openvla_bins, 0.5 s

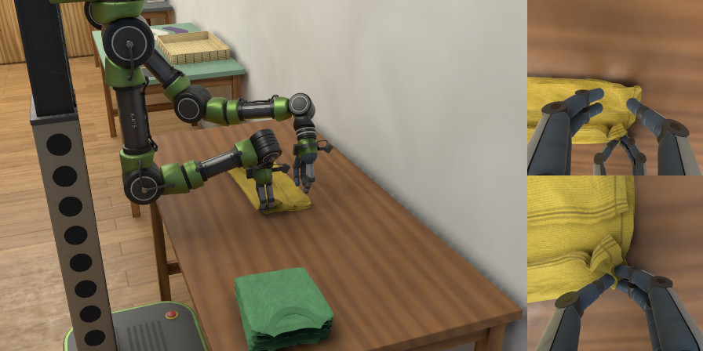R 2 90 1798, 7 89 44, 28 41 -87, 0, tips 0 -9 145, 12 8 146, -12 7 147. L 123 28 1833, -5 91 41, 28 41 -87, 32, tips 0 25 146, 12 -24 147, -12 -24 147. Base. Camera 876, -3 -90 -43

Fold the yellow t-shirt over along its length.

128 128 128 128 128 128 0 128 128 128 128 128 128 128 128 128 129 128 125 127 127 129 65 128 128 128 128 128 128 128 128 128 128 128 128
